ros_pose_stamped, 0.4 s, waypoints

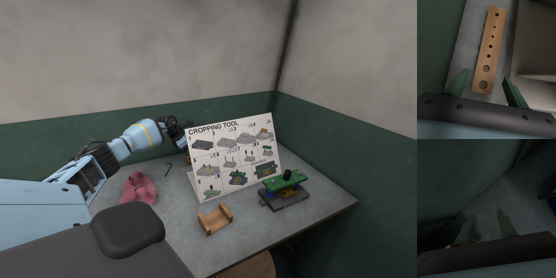R 413 -401 189, 25 -33 -91, -79 -62 1, 42. L 588 585 67, 46 -21 -86, -42 -91 -1, 68. Base. Head 44 32. Camera 168 62 558, 61 59 -53, 70 -72 0
right_pose: {position: {x: 0.4130, y: -0.4008, z: 0.1886}, orientation: {x: 0.879, y: -0.427, z: 0.189, w: 0.095}}
right_gripper: {position: 0.0423}
left_pose: {position: {x: 0.5884, y: 0.5846, z: 0.0667}, orientation: {x: 0.941, y: -0.210, z: 0.259, w: 0.055}}
left_gripper: {position: 0.0678}
base: {forward: 0.0000, left: 0.0000, turn_left: 0.000}
head: {pan: 0.769, tilt: 0.559}

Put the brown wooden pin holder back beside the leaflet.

right_pose: {position: {x: 0.4129, y: -0.4008, z: 0.1886}, orientation: {x: 0.879, y: -0.427, z: 0.189, w: 0.095}}
left_pose: {position: {x: 0.5043, y: 0.6023, z: 0.1632}, orientation: {x: 0.951, y: -0.169, z: 0.254, w: 0.045}}
